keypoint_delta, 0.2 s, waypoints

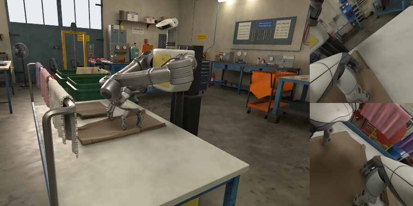R -198 407 1145, -2 100 -1, -84 -2 -54, 74, tips 11 6 134, 25 96 136, 7 96 135, -11 97 131. L -101 406 992, 1 100 0, -84 1 -54, 70, tips 12 -8 134, 24 -94 135, 7 -94 135, -11 -94 131. Base. Camera 1236, 1 26 96, 100 -4 0

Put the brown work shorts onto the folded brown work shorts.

R500500500500500499501500499t500500500i500500500m500500500r500500500 L499502499498500498504499505t499502500i500498500m500498500r500498500 B500500500
